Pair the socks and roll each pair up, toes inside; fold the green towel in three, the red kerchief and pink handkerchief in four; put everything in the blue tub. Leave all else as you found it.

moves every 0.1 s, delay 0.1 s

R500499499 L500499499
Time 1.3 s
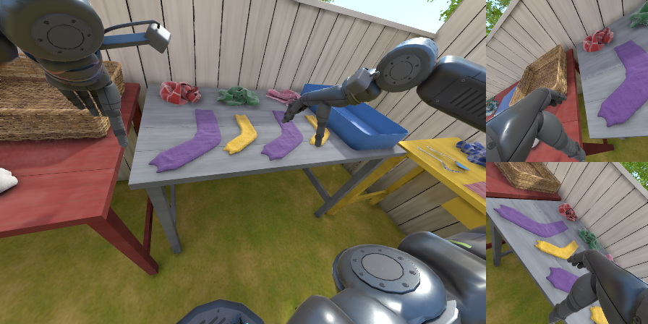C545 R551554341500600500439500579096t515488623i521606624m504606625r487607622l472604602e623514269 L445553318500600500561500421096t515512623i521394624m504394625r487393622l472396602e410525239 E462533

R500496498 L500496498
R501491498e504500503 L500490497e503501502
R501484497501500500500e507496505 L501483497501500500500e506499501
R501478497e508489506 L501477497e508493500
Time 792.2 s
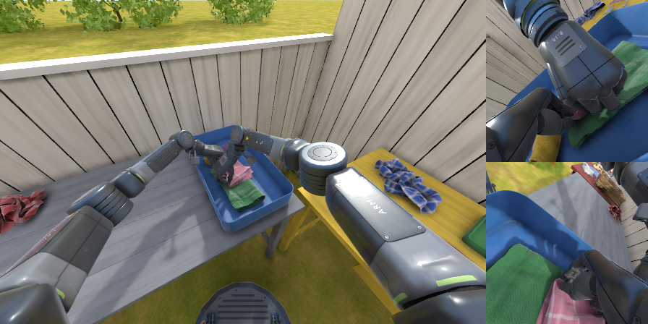C546 R484636355510599505411511457000t516539625i522553626m505552627r487547621l472549609e546565309 L473637377509599505411510457000t516459626i522446627m502453625r488453622l473451609e417586295 E500543

hold
hold
R502499499
hold
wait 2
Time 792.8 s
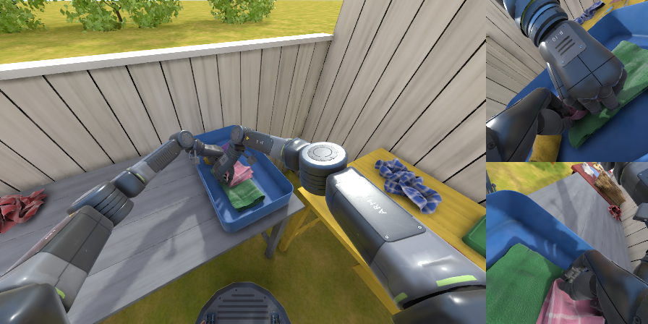C546 R484636355510599505411511457000t516539625i522553626m505552627r487547621l472549609e546565309 L473637377509599505411510457000t516459626i522446627m502453625r488453622l473451609e417586295 E500543

R501499498t503533484i497480491m500489494r500501501l500502500 L500498498t503465483i497522490m502506496r500498500l499498500
R500499498t501516493i499495498m499500497r500509501l499507500 L499498498t501484492i498508496m502497499r499491501l498492501
R499499497t499495499i499509499m499509498r500516501l499516500e498505499 L498498498t500507499i499492500m501487501r499487501l499483501
R499498497t499487500i499513500m499515499r500517500l500519500e498506500 L498498498t499515499i499487499m501486500r500483500l500483500
R499498498t499484500i499517499m500514499r501511499l501513500e499505499 L499498498t499518499i500484499m501485500r501487500l501489500
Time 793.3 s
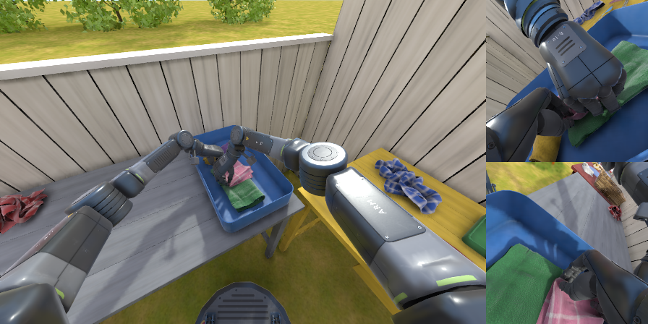C546 R484637355510599505411511457000t516540624i522555626m504555626r487555622l471556609e546566309 L472637376509600505411510456000t516458624i521444627m503448624r487445622l471444610e416586295 E500543

R499497498t500488500i500510499m500509500r501506499l501507500e498504500 L499498498t499512500i500491499m501489500r501492499l501493499
R498497498t500496500i500503499m500502500e498503499 L499497498t500504500i500498499m501494500
R499497498r500502500e498503499 L499497498i500502500m500498501
R499497497 L499497497
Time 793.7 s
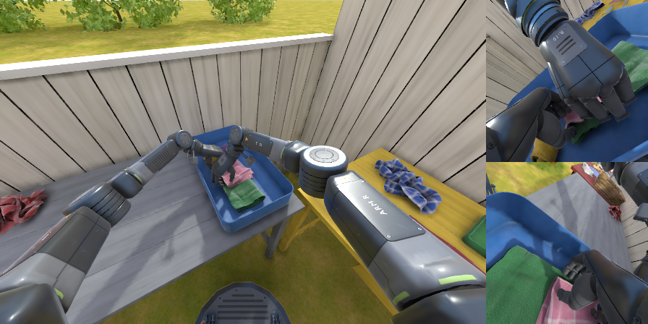C546 R483636354510599505411511457028t515525624i521569625m504568625r488567621l472569609e547567308 L472636376509599505410510457028t515474624i521431625m504433625r488433622l472432609e415586294 E500543

R499496497t500501500 L499496498
R499496498 L499496498
R499497498 L499496498
R499497498
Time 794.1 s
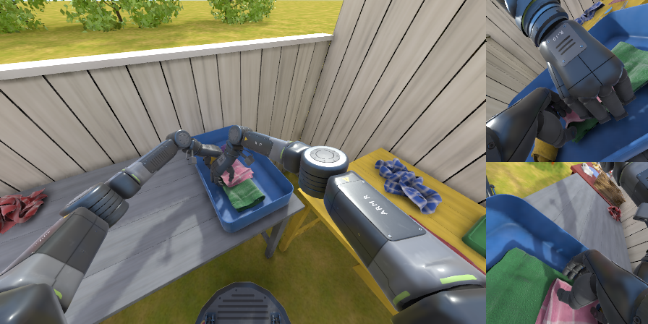C546 R482635354510599505410511457027t515526624i521568625m504567625r488568621l472570610e547567308 L471635376509599505411510457027t515474624i521432626m504432626r488432621l472430609e414586294 E500543

hold
hold
hold
R501495499 L501495499
R501491499500500501500 L500490499499500501500
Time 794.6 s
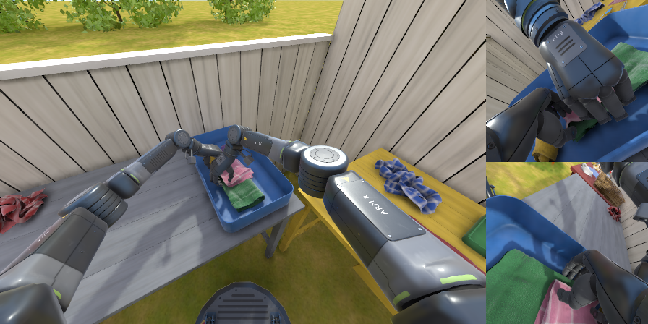C546 R482635353510599505411511457027t515526624i521568625m504567625r488568621l472570610e547567308 L470635375509599505411510457027t515474624i521432626m504432626r488432621l472430609e414586294 E500543

R501486498499500502500 L500485499499500502500e499489505
R501483498 L500482499499500502500e498487506
R501480498499500502500 L500480499499500502500
R501480497499500502500 L500480498498500503500
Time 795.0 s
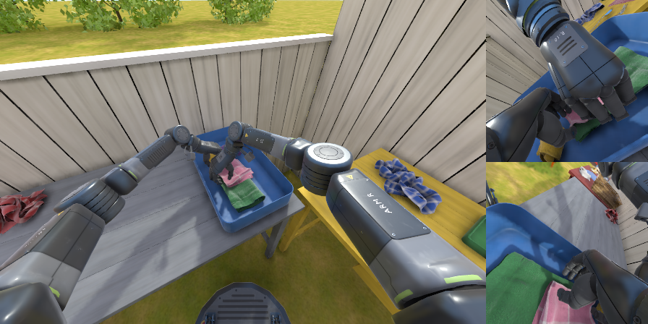C546 R482630353508600504410509457027t515526624i521568625m504567625r488568621l472570610e548565309 L470630375507600503410508456027t515474624i521432626m504432626r488432621l472430609e413582295 E500543

R501481496499500503500 L500481498
R501481494499500503500 L500481498499500502500
R502482492499500502500 L499482497499500502500
R502482490499500502500 L499482496499500503500
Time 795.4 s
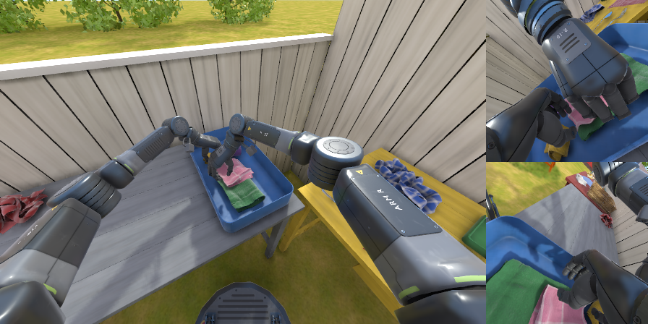C546 R481622352505600503410505457027t515526624i521568625m504567625r488568621l472570610e553561310 L470622375504600501410504456027t515474624i521432626m504432626r488432621l472430609e412578296 E500543

R502483489498500502500 L499483496
R502484489499500502500 L499484496499500502500
R502487491499500502500 L499487496499500502500
R502491493 L500490497
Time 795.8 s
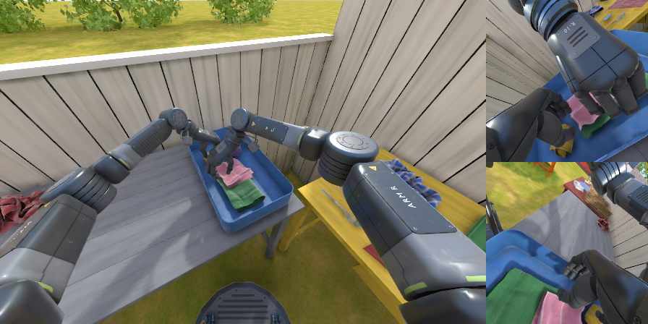C546 R482616348502600501410502456027t515526624i521568625m504567625r488568621l472570610e558558310 L469616374501600500410501456027t515474624i521432626m504432626r488432621l472430609e411575297 E500543

R502495496
hold
hold
hold
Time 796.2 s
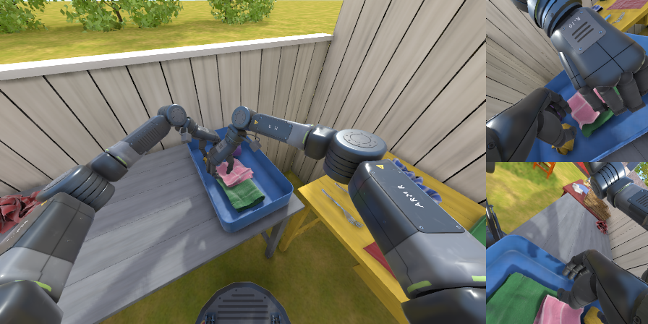C546 R482613346501600501410501456027t515526624i521568625m504567625r488568621l472570610e560557311 L468613373500600499410499456027t515474624i521432626m504432626r488432621l472430609e410574297 E500543

R504495498500503501500 L497494497500498500500
R507490497500507502500 L492489496501495499500
R512484496500512503500 L486483495502491498500
R515482494499515504500 L483480494502488498500
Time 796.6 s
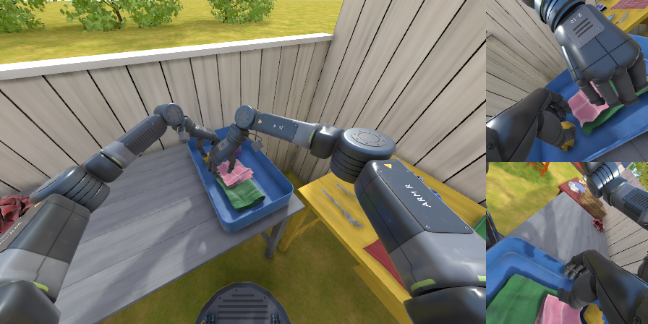C546 R484611346499600500407500462027t515526624i521568625m504567625r488568621l472570610e564556310 L466611372501600500412501452027t515474624i521432626m504432626r488432621l472430609e408573296 E500543

R518481494499517504500 L481479494502487498500
R519482495499517505500 L482481495502487497500
R520485496499516505500 L484485496502487497500
R521487497499516504500 L486489496502487497500e483495488
